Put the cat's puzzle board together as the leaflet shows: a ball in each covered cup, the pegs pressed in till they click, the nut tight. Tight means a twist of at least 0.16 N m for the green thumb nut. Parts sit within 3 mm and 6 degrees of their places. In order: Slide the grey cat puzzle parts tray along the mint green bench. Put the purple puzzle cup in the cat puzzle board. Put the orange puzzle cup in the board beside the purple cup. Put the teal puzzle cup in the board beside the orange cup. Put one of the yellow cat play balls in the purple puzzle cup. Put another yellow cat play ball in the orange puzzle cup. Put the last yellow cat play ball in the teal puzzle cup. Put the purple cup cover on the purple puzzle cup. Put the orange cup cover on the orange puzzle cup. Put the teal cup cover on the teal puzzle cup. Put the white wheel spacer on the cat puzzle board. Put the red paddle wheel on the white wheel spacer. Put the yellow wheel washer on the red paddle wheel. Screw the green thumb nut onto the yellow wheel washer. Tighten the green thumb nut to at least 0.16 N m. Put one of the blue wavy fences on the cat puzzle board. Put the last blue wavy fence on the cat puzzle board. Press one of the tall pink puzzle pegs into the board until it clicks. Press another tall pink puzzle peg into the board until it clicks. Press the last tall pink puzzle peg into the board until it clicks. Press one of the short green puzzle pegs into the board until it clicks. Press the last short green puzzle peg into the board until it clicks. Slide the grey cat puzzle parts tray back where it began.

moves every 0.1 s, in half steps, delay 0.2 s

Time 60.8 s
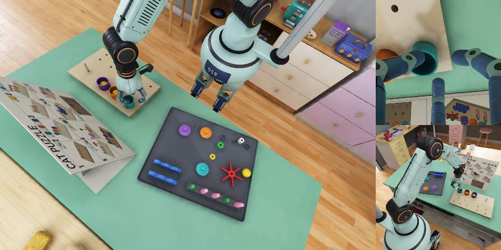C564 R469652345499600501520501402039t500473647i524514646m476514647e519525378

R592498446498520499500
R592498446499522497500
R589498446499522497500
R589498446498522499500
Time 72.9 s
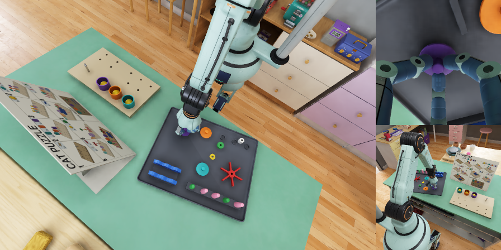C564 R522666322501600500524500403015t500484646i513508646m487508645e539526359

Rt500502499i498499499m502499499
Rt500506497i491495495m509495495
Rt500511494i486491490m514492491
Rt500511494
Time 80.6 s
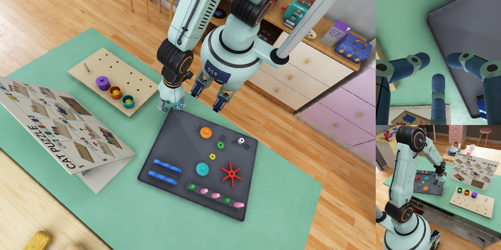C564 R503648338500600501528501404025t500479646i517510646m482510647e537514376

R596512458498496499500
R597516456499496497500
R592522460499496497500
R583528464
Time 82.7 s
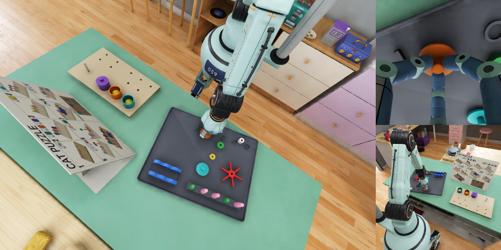C564 R545666321501600500534500406015t500484645i513508645m487507645e551524356

Rt500501500i499500500m501500500
Rt500506498i494497497m508495497
Rt500510496i490494494m513492494
Rt500509496i490494494m512493494
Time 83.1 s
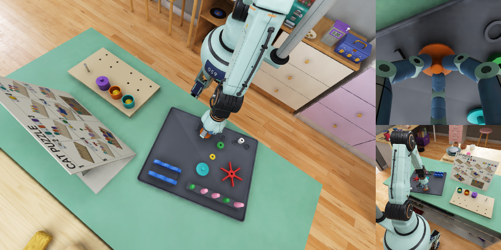C564 R545666321501600500534500406016t500482646i512507646m486508646e551523356

Rt500509496i490494494
hold
Rt500509496
Rm511493494
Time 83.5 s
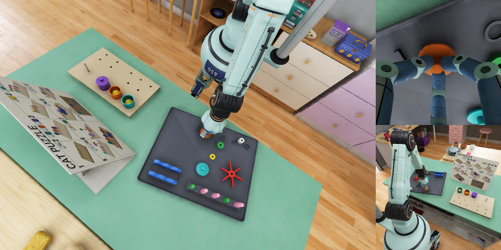C564 R545666321501600500534500406010t500485646i511506645m490507645e551523356

hold
R500498500t500510495i489494494m511492493
R497484501
R491470504i488494493m512492492
R469460512t500511495i488493493
R446458523502500501500m513492492
R426462530
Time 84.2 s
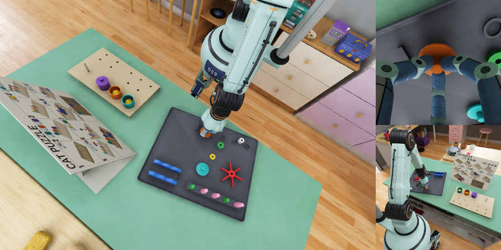C564 R544663321501600500534500406010t500485646i510506645m490506645e551521359

R414470534502502501500
R407476537
R404482538
R404484538
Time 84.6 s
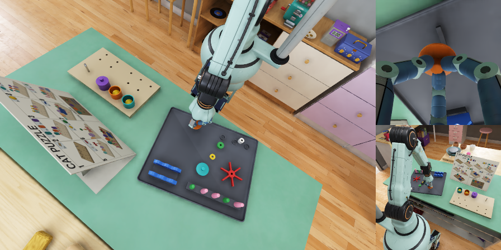C564 R532655326500600500534500406010t500485646i510506645m490507645e546516367

R404486538
R405490536
R404492538502502501500
R404492538
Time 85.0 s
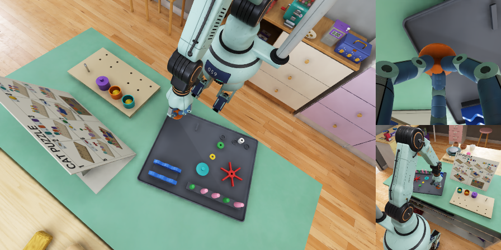C564 R508651335501600500533500406010t500485646i510506645m490507645e538515373

R403494539
R403496537
R405496536501502503500
R404498538
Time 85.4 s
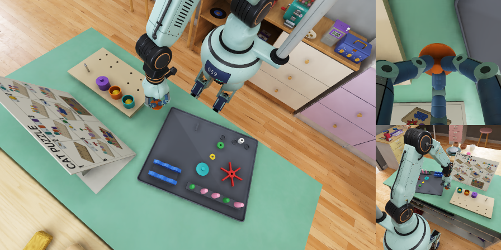C564 R487649343501600501532500405010t500485646i510506645m490507645e528518378

R404500538
R402500538
R404502538
R416504533
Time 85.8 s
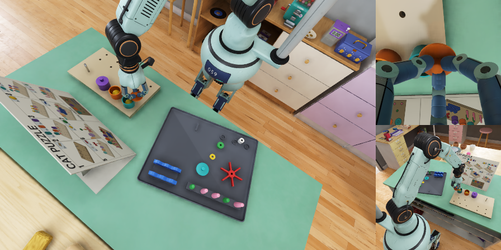C564 R466649350501600501531500405010t500485646i510506645m490507645e518523381

R431508528
R454512519
R475514510
R491510504
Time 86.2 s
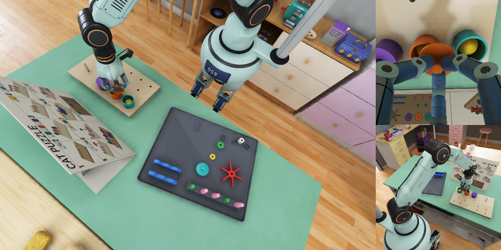C564 R449650357501600501531500405010t500485646i510506645m490507645e509531384

hold
Rt501511494m512491492
hold
hold
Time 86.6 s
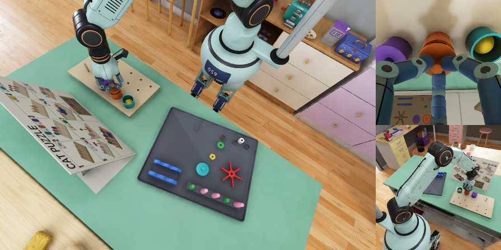C564 R444652359500600501531500405010t500485646i510506645m490507645e506533385

R501504498501500503500
R501508498501500505500
R501510498
R502508501
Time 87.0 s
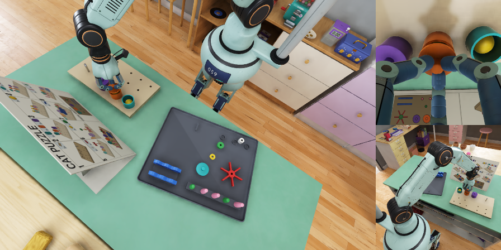C564 R444652359499600501531501405010t500485645i510506645m490506645e507533384

R500508500
R500508500
R500510500
R500508500
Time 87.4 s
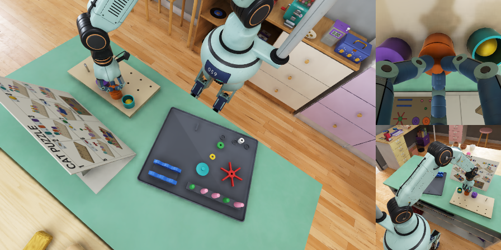C564 R445654359498600501531502405010t500485645i510506645m490506645e506534384

R500504500
R500502500
hold
hold
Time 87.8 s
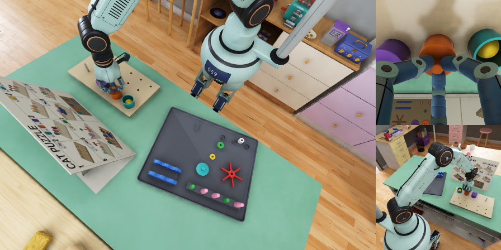C564 R445656359498600501531502405010t500485645i510506645m490506645e506534384

Rt500506497i494497497m506495496
Rt500500501i499500500m501500500
Rt500498500i502501500m498501500
Rt500496500i504502500m497502500
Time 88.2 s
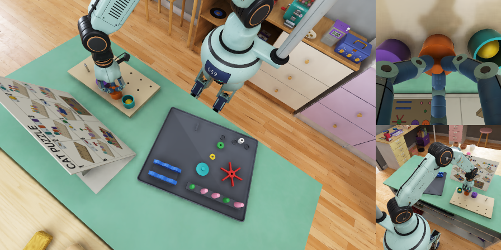C564 R445656359498600501531502405010t500485645i510506645m489507645e506534384

Rt500494499i507504500m493504500
Rt500493500i507504501m492504501
Rt500496501m494503501
Ri503502501
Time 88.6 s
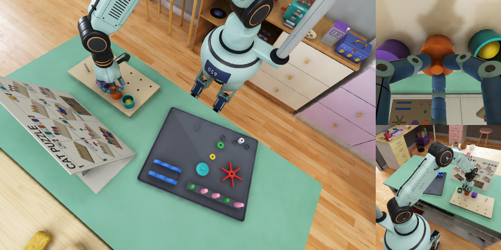C564 R445656359498600501531502405018t500481646i514508645m486509645e506534384

Ri502501501
hold
hold
R500490500
R501478498i502501501
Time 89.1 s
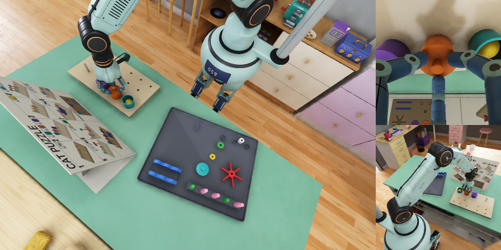C564 R445656359498600501531502405029t500477647i519511646m481511646e506534384

R509468494i501501500
R519464484i500501500
R539468467t500504499i495497498m504497499
R560478452t500503500i498498500m501499500
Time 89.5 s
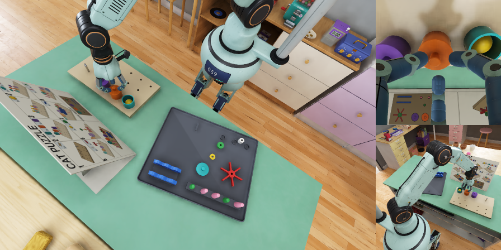C564 R446651358498600501531502405030t500477647i520512647m481511646e508532384

R572484439t500505498i495497498m505497498
R577488435t500499501i501501501m499501501
R578492433499500497500t500504499i495497498m505497498
R579494431t500498501i501501501m498501501
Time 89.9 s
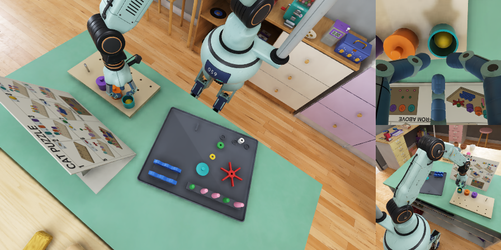C564 R459646347497600501531502405022t500481646i517509645m484509645e516526381

R581498432
R581498432t500498501
R580500434499498497500
R578500433
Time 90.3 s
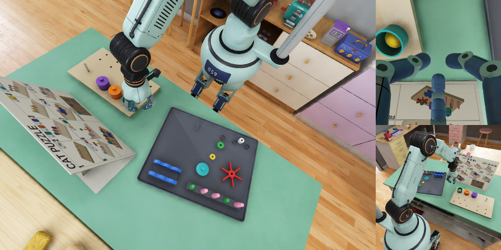C564 R475645334498600501531502405022t500480646i516510646m484509646e525522375

R578502433
R581504432
R581504432498500496500
R578506433
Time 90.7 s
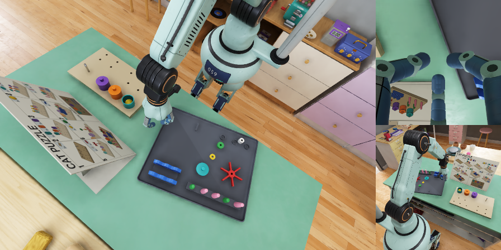C564 R492645320498600502532502405024t500480647i517510646m482510646e533522368

R578508433
R578512433
R578512433498498499500
R580516434
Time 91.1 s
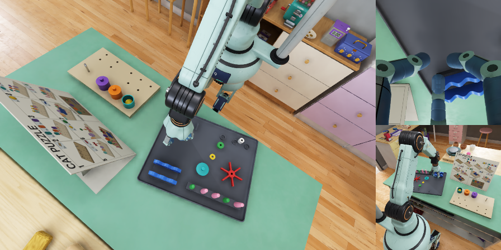C564 R512647303500600501532501405025t500480647i517510646m482510646e540524361

R577520435
R573526437
R568532443499500497500
R554538453
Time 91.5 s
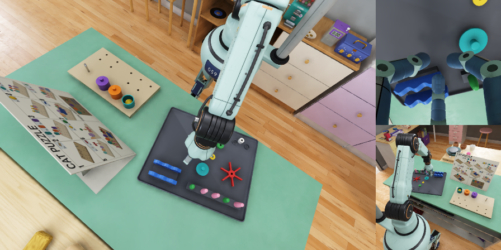C564 R530651289500600501533501406025t500480647i517510646m482510646e547529353

R532538470
R512530488
R504516498
hold
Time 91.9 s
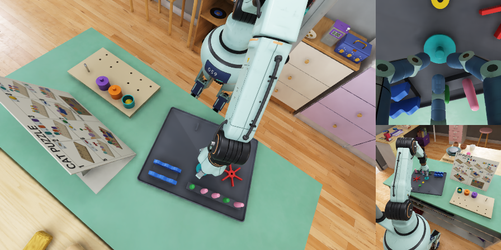C564 R540659281500600501533501406025t500480647i517510646m482510646e552537345

hold
R500514500
R500528500t500503500i498498501m503498501
R500532500t500504499i496498499m504498499
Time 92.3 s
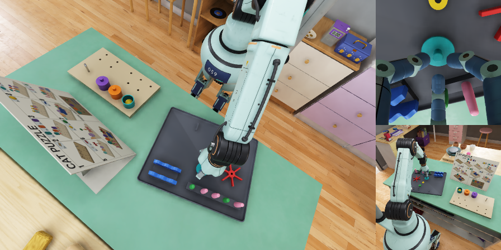C564 R540660281501600501533501406025t500480647i517510646m482510646e552538344

R500526500499500502500t500503500i498498500m503498500
R500516500t500505498i494497497m505497497
R500504500t500499500i501500500m499500500
Rt500499501i501500501m499500501
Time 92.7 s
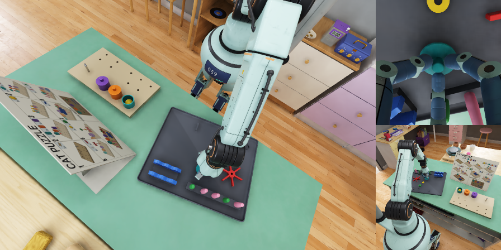C564 R540666281500600501533501406018t500483646i515509646m485509646e551542342

Rt500503501m501499502
Ri501501501m503499501
Rt500506500m504498500
Rt500506500m505497500
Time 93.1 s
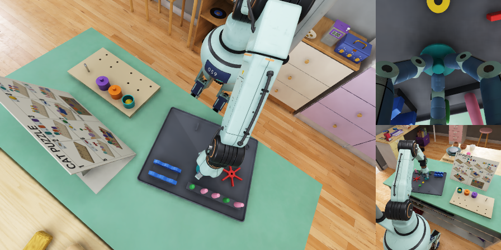C564 R540666281500600500533500406016t500485647i515508647m486508647e551542342

Rt500501499i499499499m502499499
Rt500504497i493496497m507496496
Rt500507495i487492493m512493492
Rt500511494i484491492m514492491
